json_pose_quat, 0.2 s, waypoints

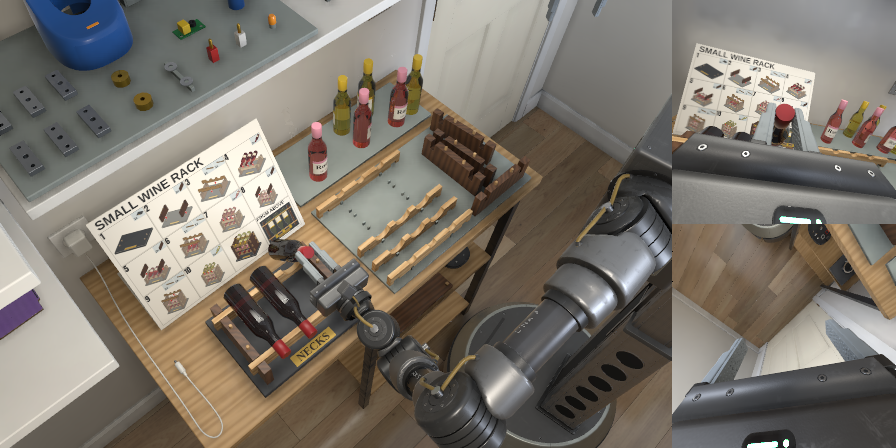R 431 -419 291, 0 0 -100, 68 74 0, 110. L 532 491 221, 98 -18 7, -18 -98 0, 24. Base. Camera 135 903 1216, 34 -42 -84, -78 -62 0
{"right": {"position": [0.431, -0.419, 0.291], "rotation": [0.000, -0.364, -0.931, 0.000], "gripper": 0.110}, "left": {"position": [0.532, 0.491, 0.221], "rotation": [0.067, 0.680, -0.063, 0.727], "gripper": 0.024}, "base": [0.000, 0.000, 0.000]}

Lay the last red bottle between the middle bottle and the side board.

{"right": {"position": [0.431, -0.420, 0.291]}, "left": {"position": [0.532, 0.493, 0.211], "rotation": [0.066, 0.678, -0.062, 0.730], "gripper": 0.000}, "base": [0.000, 0.000, -0.001]}
